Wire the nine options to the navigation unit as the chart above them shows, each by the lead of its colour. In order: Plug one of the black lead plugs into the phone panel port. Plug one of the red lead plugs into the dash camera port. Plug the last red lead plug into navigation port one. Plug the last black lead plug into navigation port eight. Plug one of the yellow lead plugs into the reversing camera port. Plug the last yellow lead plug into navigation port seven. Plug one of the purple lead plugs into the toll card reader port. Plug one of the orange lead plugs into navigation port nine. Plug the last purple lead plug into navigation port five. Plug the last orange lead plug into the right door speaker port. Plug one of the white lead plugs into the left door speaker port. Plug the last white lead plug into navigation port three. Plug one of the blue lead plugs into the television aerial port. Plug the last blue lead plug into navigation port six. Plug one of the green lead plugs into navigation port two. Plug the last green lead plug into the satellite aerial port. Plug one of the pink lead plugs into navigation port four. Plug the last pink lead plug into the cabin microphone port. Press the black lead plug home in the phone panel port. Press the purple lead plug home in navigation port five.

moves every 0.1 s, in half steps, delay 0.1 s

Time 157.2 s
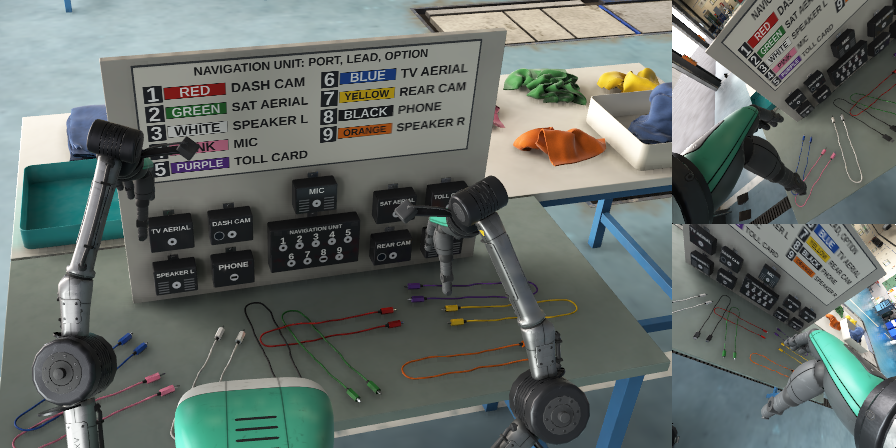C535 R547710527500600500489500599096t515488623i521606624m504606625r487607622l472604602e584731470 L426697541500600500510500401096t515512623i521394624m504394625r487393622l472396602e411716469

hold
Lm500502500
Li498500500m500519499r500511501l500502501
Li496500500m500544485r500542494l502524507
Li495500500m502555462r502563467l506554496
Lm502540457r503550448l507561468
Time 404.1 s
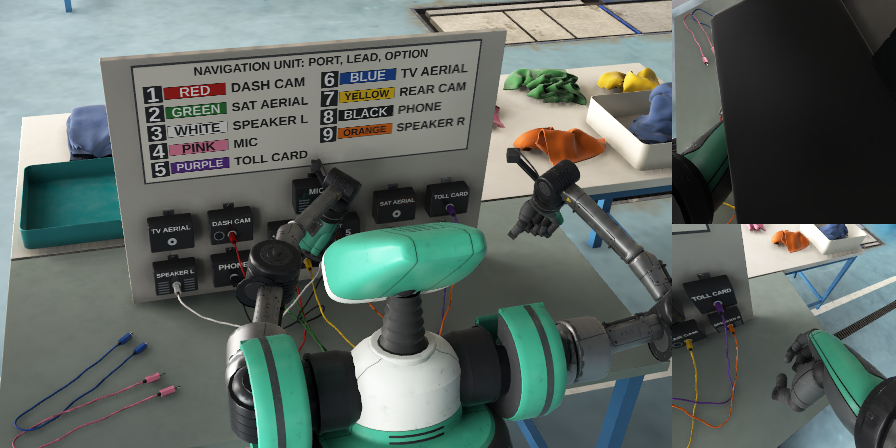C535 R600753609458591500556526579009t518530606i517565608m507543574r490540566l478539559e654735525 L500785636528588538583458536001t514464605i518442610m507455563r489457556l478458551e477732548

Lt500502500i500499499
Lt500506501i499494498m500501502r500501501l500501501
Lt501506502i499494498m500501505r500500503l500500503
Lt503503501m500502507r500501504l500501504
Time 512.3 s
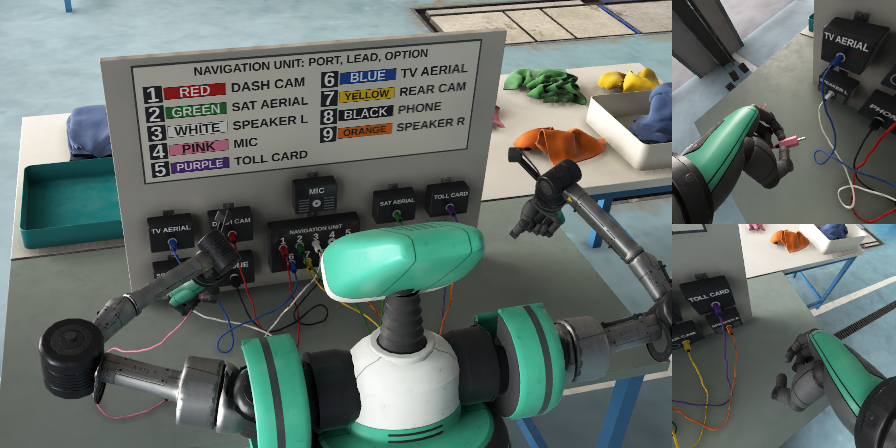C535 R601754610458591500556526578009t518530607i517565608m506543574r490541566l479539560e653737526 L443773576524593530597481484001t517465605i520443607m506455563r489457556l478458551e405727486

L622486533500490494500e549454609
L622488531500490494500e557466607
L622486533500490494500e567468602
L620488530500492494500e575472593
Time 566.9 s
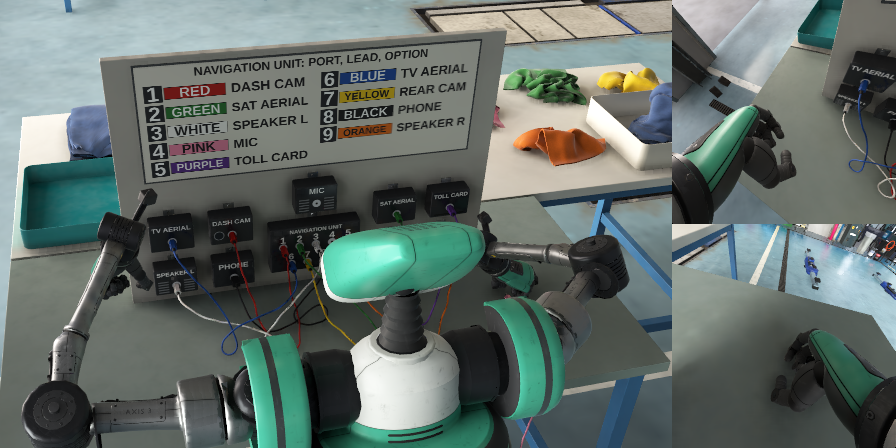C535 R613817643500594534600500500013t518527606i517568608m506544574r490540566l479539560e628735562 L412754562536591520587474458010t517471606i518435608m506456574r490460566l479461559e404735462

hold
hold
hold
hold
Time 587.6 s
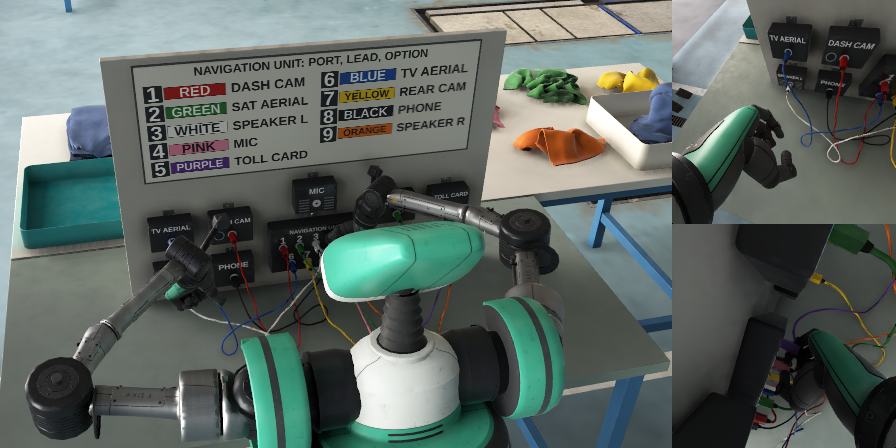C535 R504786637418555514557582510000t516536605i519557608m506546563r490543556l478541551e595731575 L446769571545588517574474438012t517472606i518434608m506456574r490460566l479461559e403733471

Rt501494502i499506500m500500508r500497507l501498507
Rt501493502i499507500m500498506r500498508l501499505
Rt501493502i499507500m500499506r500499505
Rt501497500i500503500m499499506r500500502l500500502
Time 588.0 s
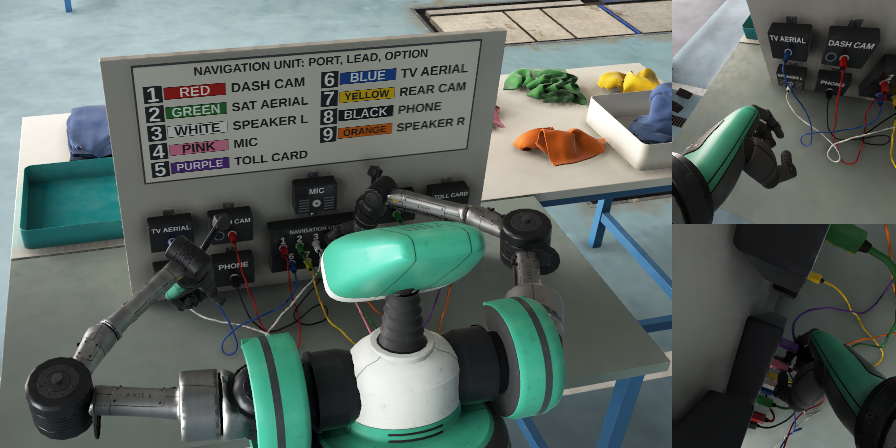C535 R504785636418555513556582510007t517531607i518562608m507544571r490540563l479539557e596731575 L446769571545587517574474438012t517472606i518434608m506456574r490460566l479461559e403733471

Rt500500499m499501505r500500501
R502500500500502500500i500499500l500500502
R505500487506508500500
R509498473512516501500
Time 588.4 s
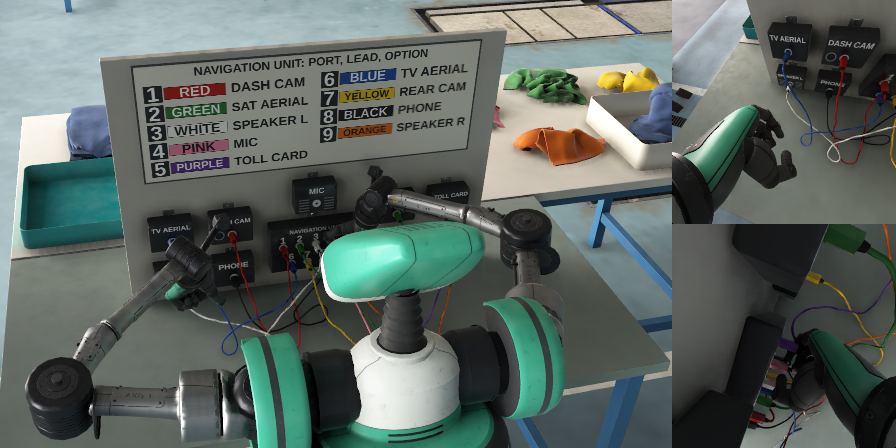C535 R504785636418555514557582510011t518529607i518566608m506543577r490540566l479539559e596731575 L446769571545587517574474438012t517472606i518434608m506456574r490460566l479461559e403733471

R511498466514520503500m500500499
R511496466514518503500m500500498
R506498477508510502500
Re505490497
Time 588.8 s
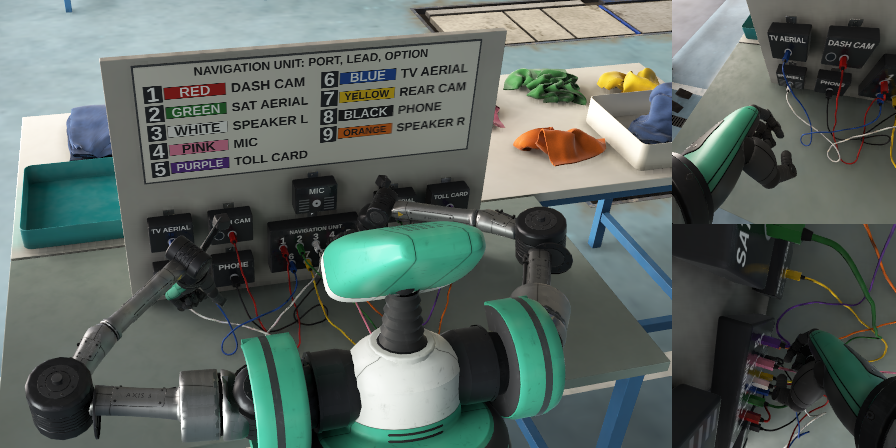C535 R507785631420552529557582510010t517529606i518565608m506543576r490540566l479539559e603728573 L446769571545587517574474438012t517472606i518434608m506456574r490460566l479461559e403733471

hold
hold
R514488477502500492500t500498500i500501500 L530502497498490500500t499503501i499497500
R529476452501500486500 L562506493495478497500t499506501i499494500
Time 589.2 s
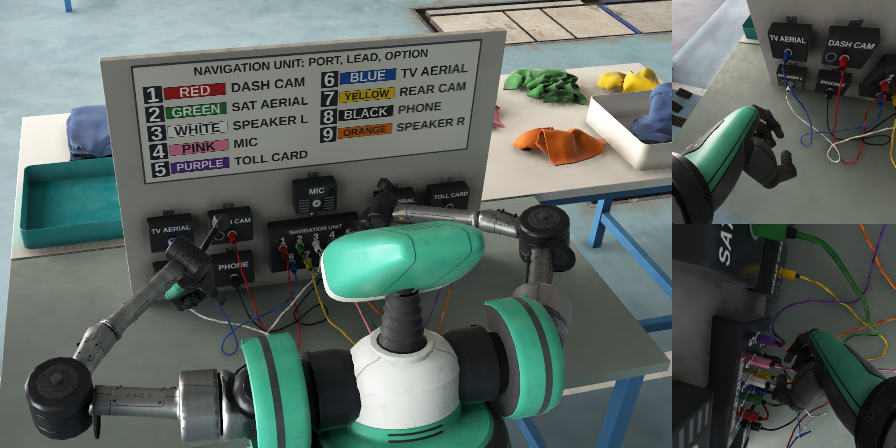C535 R507785630420551530556582510010t517529606i518565608m506543575r490540566l479539559e603727573 L446769571545587517574474438012t517472606i518434608m506456574r490460566l479461559e403733471

R537466435502500482500t500499500e518486492 L594510489493468496500i499495500e506462574
R543464428503500480500e532464481 L612512489491460494500t500503500
R552460433505494479500 L618514489491456494500
R560452443505484479500 L620518489492456492500
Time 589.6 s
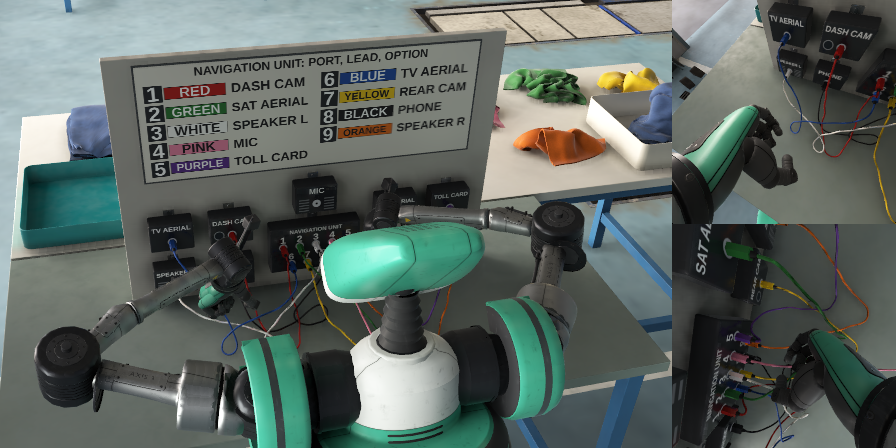C535 R514779617426560531566574512012t517528606i518566608m506543575r490540566l479539559e609722570 L463771569544587523585469456020t516478607i517429608m506456574r490460566l479461559e405726485

R574450461506470477500 L616524490494458492500
R586446478508460475500 L609528495494462492500
R592444488510454476500 L602532497494464492500
R591444492512452478500 L595534499496466491500e582490599
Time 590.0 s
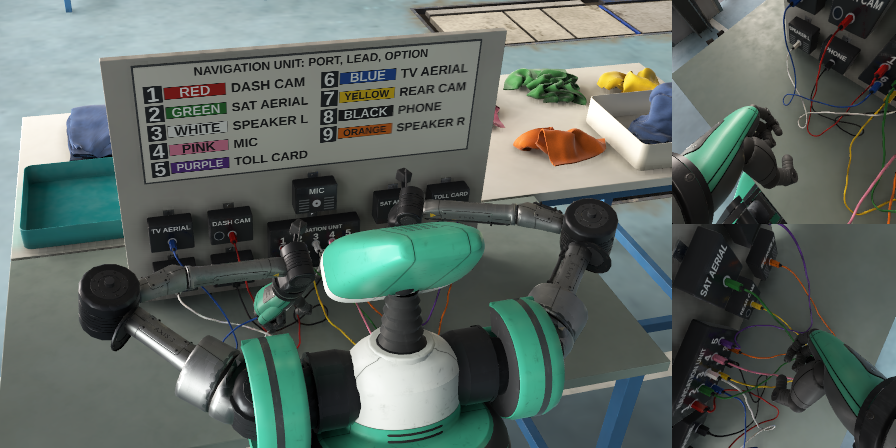C535 R529769609432570522573562529012t517528606i518566608m506543575r490540566l479539559e622717562 L487776568540586531592463485020t517478607i517428608m506456574r490460566l479461559e416718513

R589446492515452481500 L593538499498468491500
R589446492517452482500 L591540500498470493500
R589446492519452482500 L591544500496470493500
R588446493518452484500 L589542500498470491500
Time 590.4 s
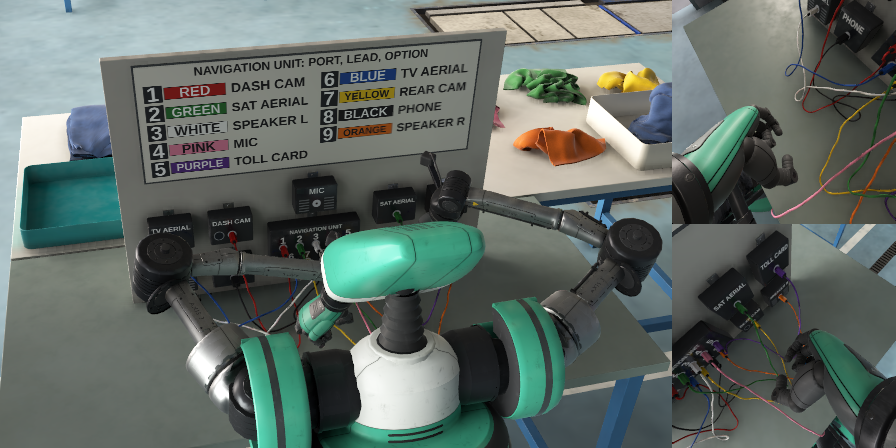C535 R548758606437577507565547560012t517528606i518566608m506543575r490540566l479539559e637720550 L507784568536585538591459508020t517478607i517428608m506456574r490460566l479461559e434718533

R584448493519452488500 L586542501498470491500
R579452491519456490500 L580542502500474494500
R564462491517464492500 L564542502499482496500
R545472495512474495500 L545540503501490496500
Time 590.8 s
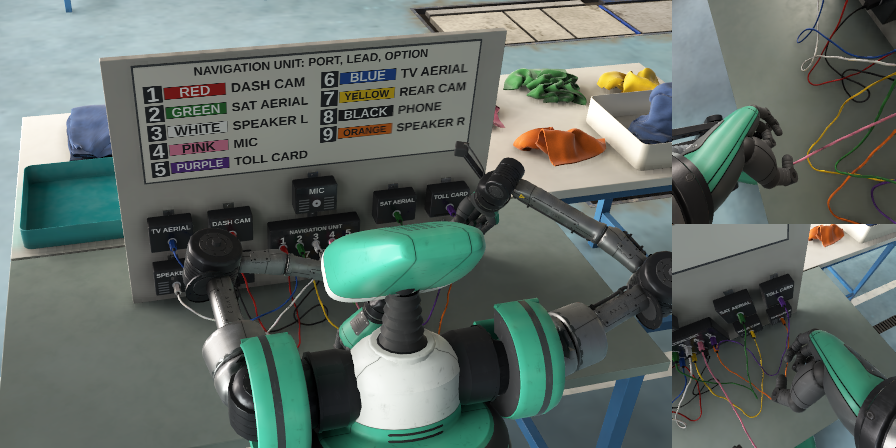C535 R566748605443582498544532584012t517528606i518566608m506543575r490540566l479539559e648728536 L525793569531585543584455528020t517478607i517428608m506456574r490460566l479461559e453724544

R521484497507486498500 L530540505
R506494500 L524540504500498498500
L519540505
L519536505
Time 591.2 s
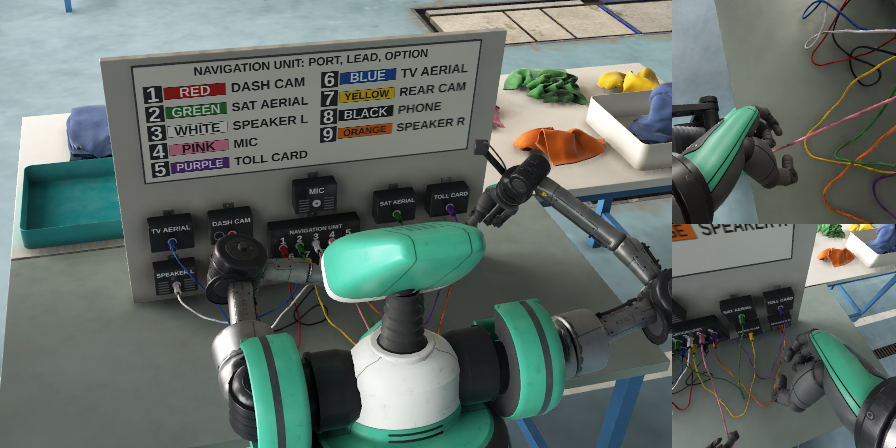C535 R573744604445584497534525591012t517528606i518566608m506543575r490540566l479539559e651731532 L533802570530584545582453533020t517478607i517428608m506456574r490460566l479461559e462730547

L512522501
hold
hold
hold
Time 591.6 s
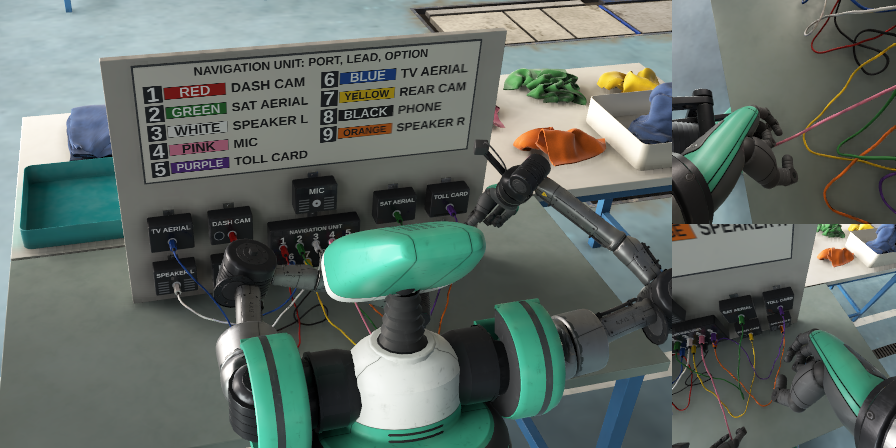C535 R573744604445584497534525591012t517528606i518566608m506543575r490540566l479539559e651731532 L536807570530584545582453533020t517478607i517428608m506456574r490460566l479461559e465733548

hold
Lt501495500i501505500
hold
Li501505500
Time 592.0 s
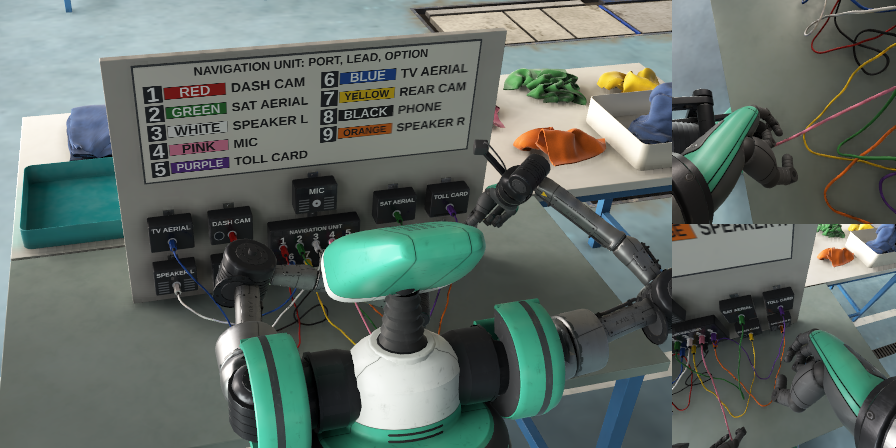C535 R573744604445584497534526591012t517528606i518566608m506543575r490540566l479539559e651731532 L536807570530584545582453533017t517475607i517431608m506456574r490460566l479461559e465733548

Li500505500
Lt500499500i500505500
Lt500498500i501505500
Lt500497500i501505500
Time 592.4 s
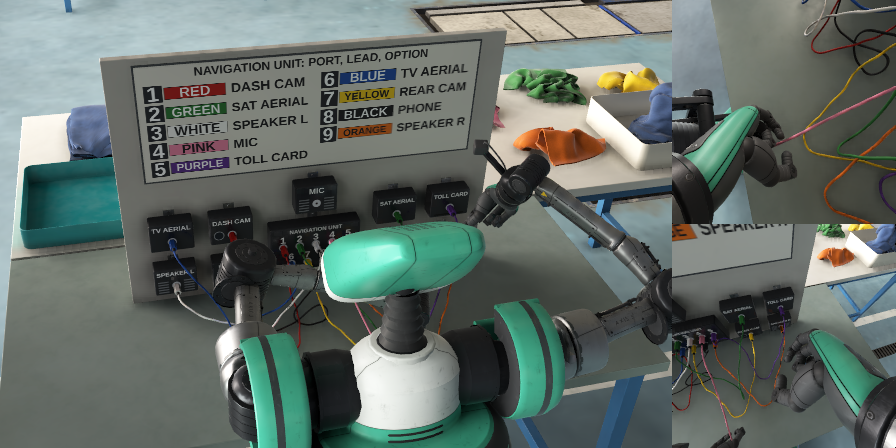C535 R573744604445584497534526591012t517528606i518566608m506543575r490540566l479539559e651731532 L536807570530584545582453533010t518472607i518437608m506456574r490460566l479461559e465733548

Lt500496500i501505500
Lt500496500i500505500
Lt500496500i500505500
Lt500497500i500505500
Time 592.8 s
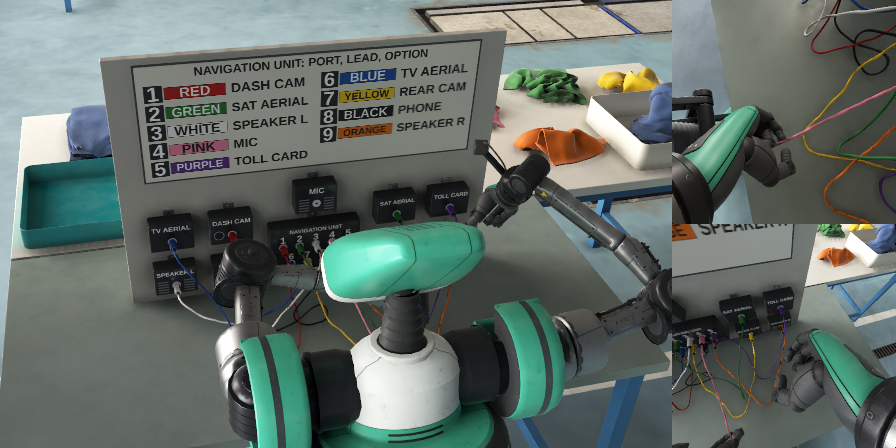C535 R573744604445584497534526591012t517528606i518566608m506543575r490540566l479539559e651731532 L536807570530584545582453533003t518468607i519443608m506456574r490460566l479461559e465733548

Lt500497499i501505499
Lt500497499i501505499
Lt500496500i501505499
L498490500i500504499
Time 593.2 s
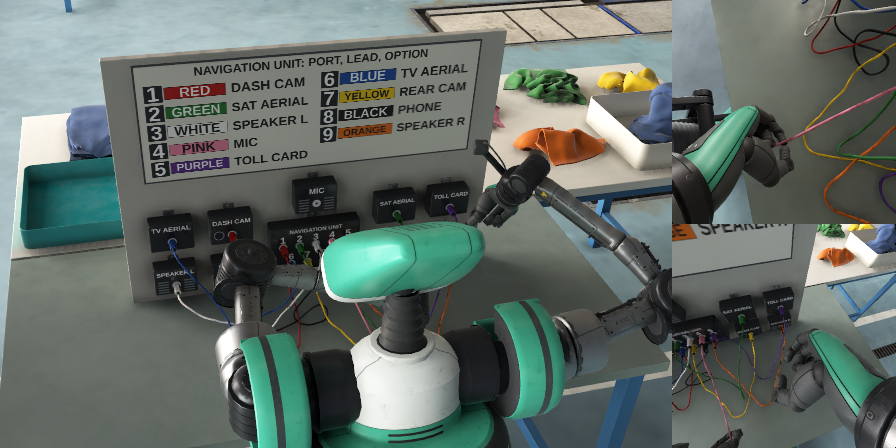C535 R573744604445584497534526591012t517528606i518566608m506543575r490540566l479539559e651731532 L536807570530584545582453533000t518464606i519449608m506456574r490460566l479461559e465733548

L494476499t500496500i500503499e497480497
L484464498500502500500t500495500
L470458497500504498500t500495499
L458458494500506498500t500494499
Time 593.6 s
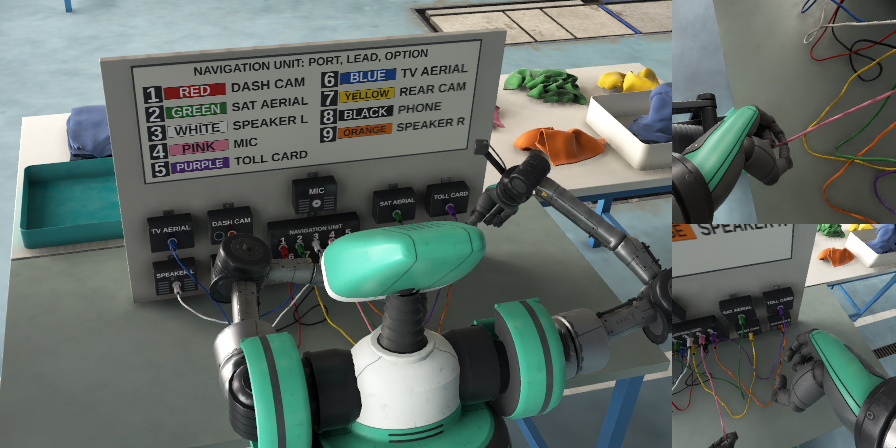C535 R573744604445584497534526591012t517528606i518566608m506543575r490540566l479539559e651730532 L534803570530584545582453532000t517462607i519450608m506456574r490460566l479461559e463729547

L452456492500508498500t500494499
L451456490500508498500
L451456490500508498500t501494499
L451456492500508498500t502491494i502508494m500500499r500500499l500500499
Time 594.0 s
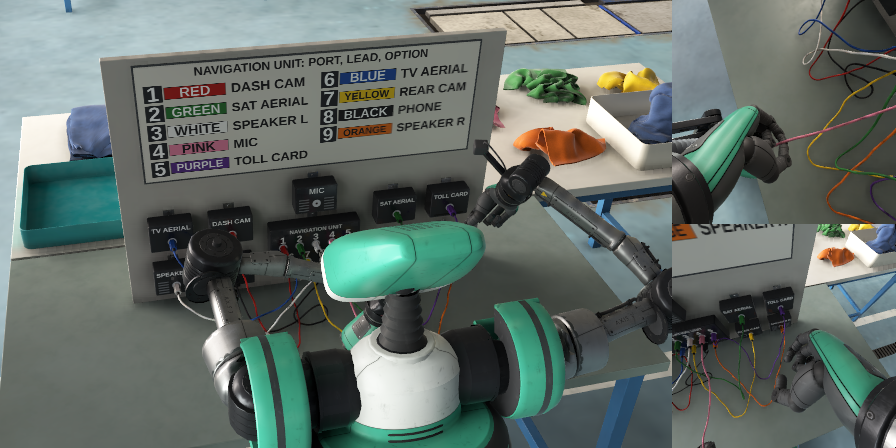C535 R573744604445584497534526591012t517528606i518566608m506543575r490540566l479539559e651730532 L524792568535583544583451527000t517459608i519449609m506456574r490460566l479461559e451724543

L451458492500508498500t503484488i503515488m500500497r500500497l500500497
L452458494500508498500t505478483i505520483
L453458496500508498500m500500497r500500497l501500497
L455458499500508498500m500500497r500500497l501499498
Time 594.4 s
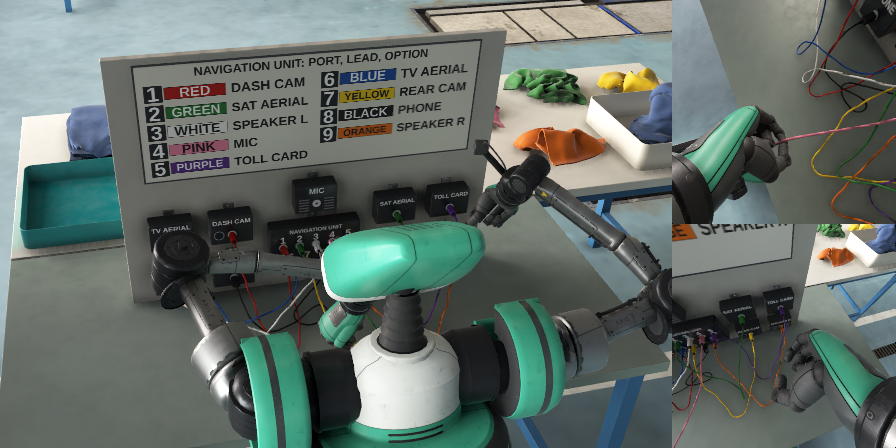C535 R573744604445584497534526591012t517528606i518566608m506543575r490540566l479539559e651730532 L514783566539582542584449521000t517457607i519449608m506456571r490460564l479461557e438720536

L455462499500510498500t505479484m500500497l501499498
L454462501500510498500m500500497r500500497l500500498
L456462503499510496500m500500497l500500498
L458464502499510496500m500500497r500499497l500500498
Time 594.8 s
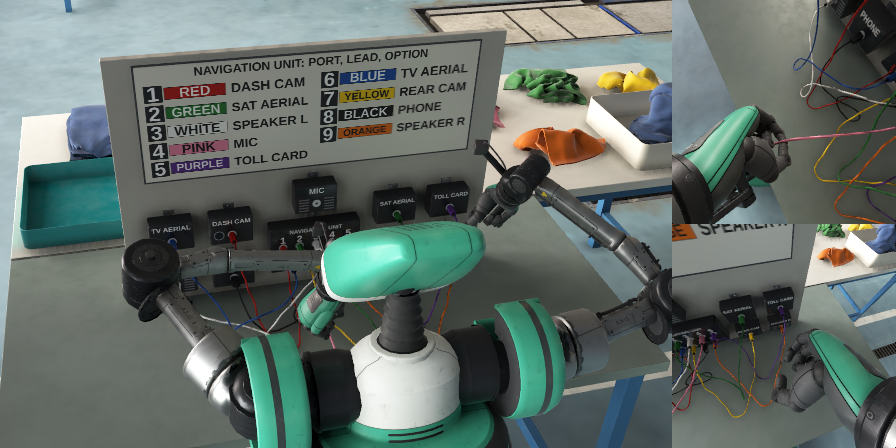C535 R573744604445584497534526591012t517528606i518566608m506543575r490540566l479539559e651730532 L504775566543581540584448515000t517457607i519449608m507456567r490460560l479460554e428718527

L462466503501510496500m500500497r500499497l500499498
L471474501500508498500m500500497
Lm500499498r500499498l500499499
Ll500499499
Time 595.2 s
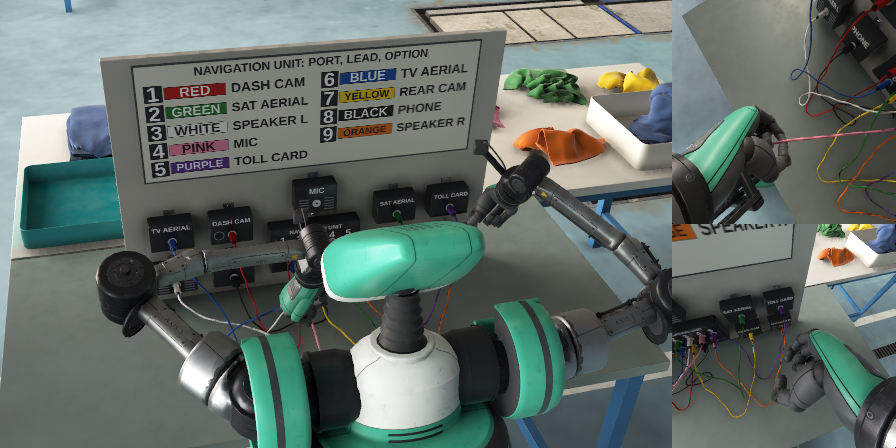C535 R572744604445584497534526591012t517528606i518566608m506543575r490540566l479539559e651730532 L497769567548580536583445510000t517457607i519449608m507456564r490459557l478459552e420718518

Lr500499499
L500500500r499498499
hold
hold
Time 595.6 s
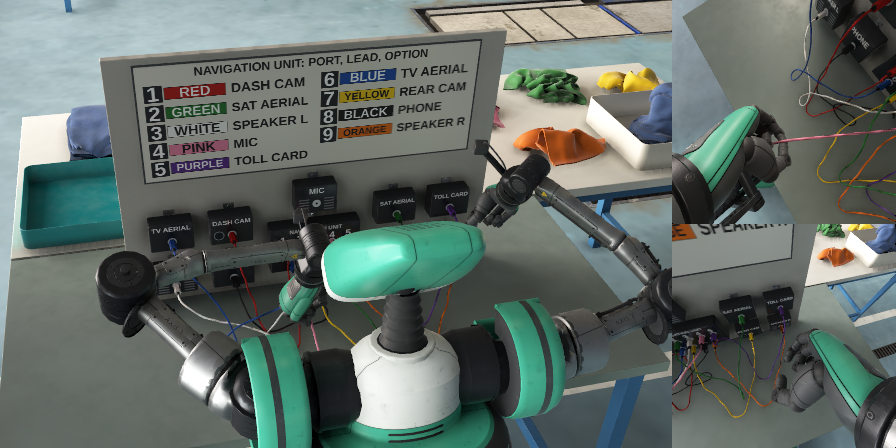C535 R573744604445584497534526591012t517528606i518566608m506543575r490540566l479539559e651730532 L497769567548580536583446510000t517457607i519449608m507455563r490457556l478458551e420718518

hold
hold
hold
hold
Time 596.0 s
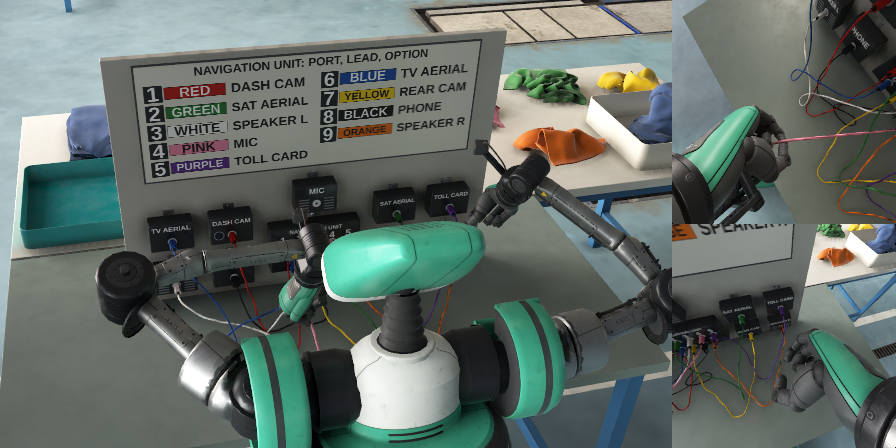C535 R573744604445584497534526591012t517528606i518566608m506543575r490540566l479539559e651730532 L497769567548580536583446510000t517457607i519449608m507455563r490457556l478458551e420718518

hold
hold
hold
hold
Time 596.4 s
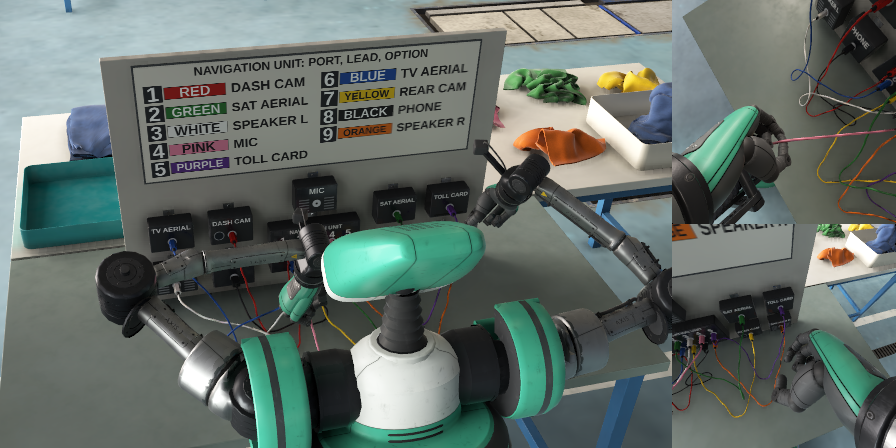C535 R573744604445584497534526591012t517528606i518566608m506543575r490540566l479539559e651730532 L497769567548580536583446510000t517457607i519449608m507455563r490457556l478458551e420718518

hold
hold
hold
hold
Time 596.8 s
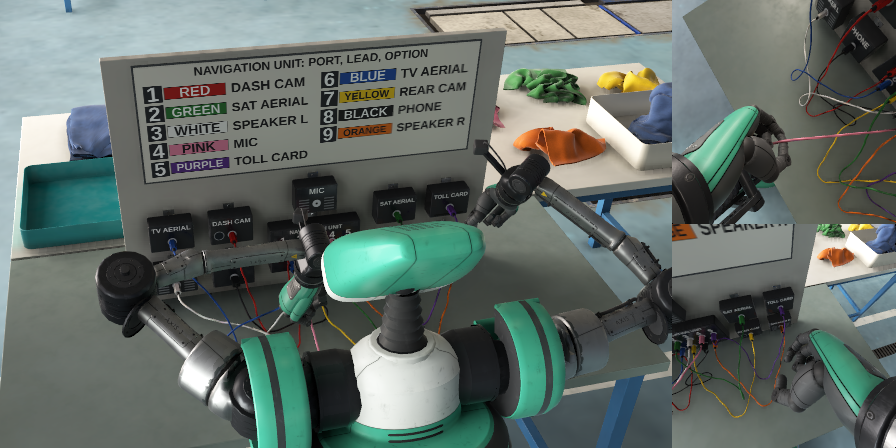C535 R573744604445584497534526591012t517528606i518566608m506543575r490540566l479539559e651730532 L497769567548580536583446510000t517457607i519449608m507455563r490457556l478458551e420718518

hold
L494484500500502500500
L487470503500504498500
L483464502
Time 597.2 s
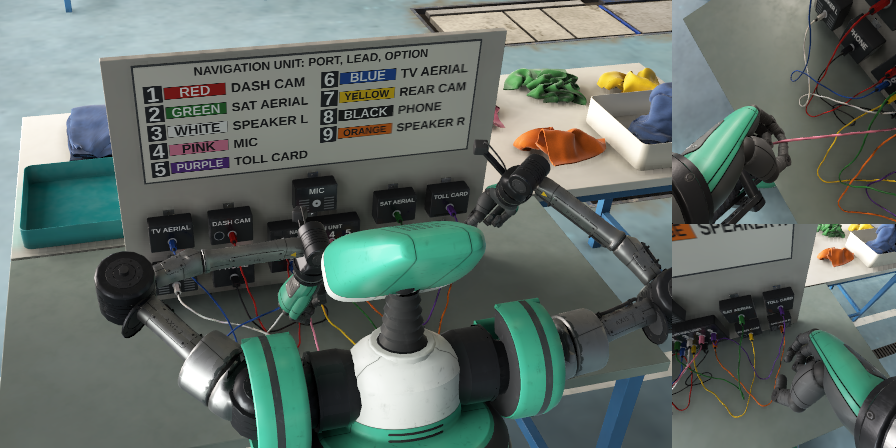C535 R573744604445584497534526591012t517528606i518566608m506543575r490540566l479539559e651730532 L497767567548580536583445509000t517457607i519449608m507455563r490457556l478458551e419718517

L481464501500504498500
L481464501500504498500
L483464504500504498500
L482466506500504498500
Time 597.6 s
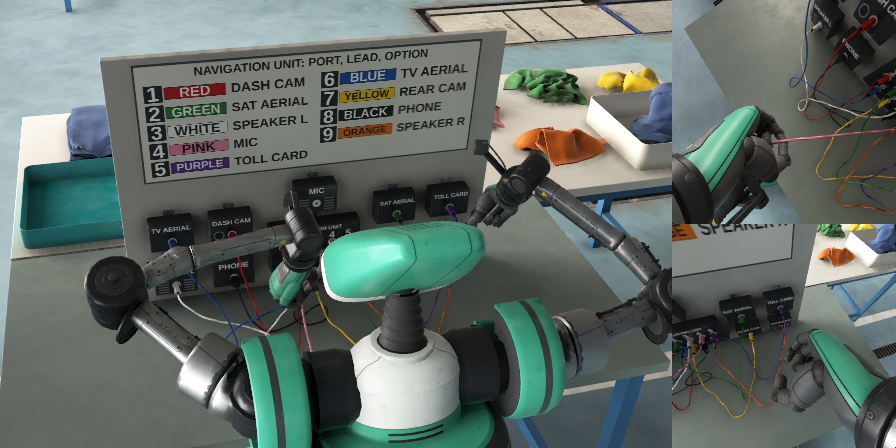C535 R573744604445584497534526591012t517528606i518566608m506543575r490540566l479539559e651730532 L493760567551579535583444507000t517457607i519449608m507455563r490457556l478458551e417717513

L478468507500506498500
L473470510500506498500
L470472513500506498500
L466476518500506500500
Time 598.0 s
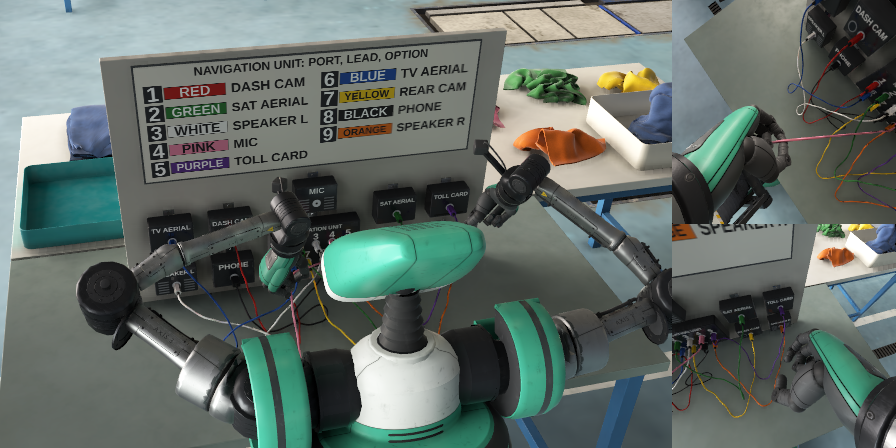C535 R573744604445584497534526591012t517528606i518566608m506543575r490540566l479539559e651730532 L488753569553578533582443503000t517457607i519449608m507455563r490457556l478458551e415717510

L465480522500506500500
L465484524500504500500
L463486524500504500500e495496486
L463486524500506500500e497496489
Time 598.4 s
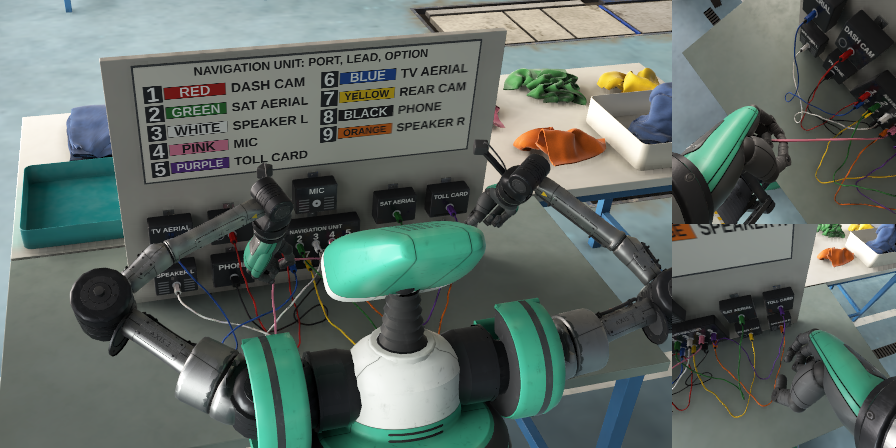C535 R573744604445584497534526591012t517528606i518566608m506543575r490540566l479539559e651730532 L481749574555578530582442500000t517457607i519449608m507455563r490457556l478458551e413718507

L463484524502506500500
L465486524502506500500
L468488521500504500500
L481492512
